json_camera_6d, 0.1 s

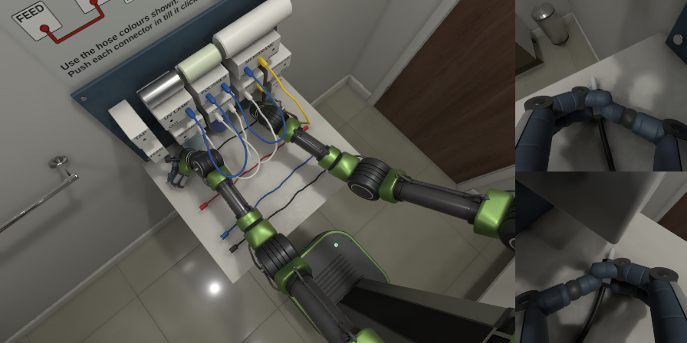R 50 -272 1108, 28 -43 86, 96 13 -25, 0, tips 0 -8 125, 12 -2 126, -12 15 131. L -315 23 1012, -67 48 57, -20 -85 48, 0, tips 0 8 126, 12 2 126, -12 -15 131. Base. Camera 991, 2 -29 -96
{"right": {"position": [0.050, -0.272, 1.108], "rotation": [0.009, -0.892, -0.452, 0.960, 0.134, -0.245], "gripper": 0.000, "thumb": [0.000, -0.008, 0.125], "index": [0.012, -0.002, 0.126], "middle": [-0.012, 0.015, 0.131]}, "left": {"position": [-0.315, 0.023, 1.012], "rotation": [-0.716, -0.205, -0.668, -0.204, -0.852, 0.481], "gripper": 0.000, "thumb": [0.000, 0.008, 0.126], "index": [0.012, 0.002, 0.126], "middle": [-0.012, -0.015, 0.131]}, "base": [0.000, 0.000, 0.000]}

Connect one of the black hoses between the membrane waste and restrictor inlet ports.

{"right": {"position": [0.055, -0.266, 1.102], "rotation": [0.014, -0.887, -0.462, 0.963, 0.136, -0.232], "gripper": 0.000, "thumb": [0.000, 0.003, 0.119], "index": [0.012, -0.005, 0.122], "middle": [-0.012, -0.003, 0.119]}, "left": {"position": [-0.301, 0.032, 1.004], "rotation": [-0.724, -0.180, -0.666, -0.202, -0.868, 0.454], "gripper": 0.000, "thumb": [0.000, -0.003, 0.119], "index": [0.012, 0.006, 0.123], "middle": [-0.012, 0.004, 0.119]}, "base": [0.000, 0.000, 0.000]}
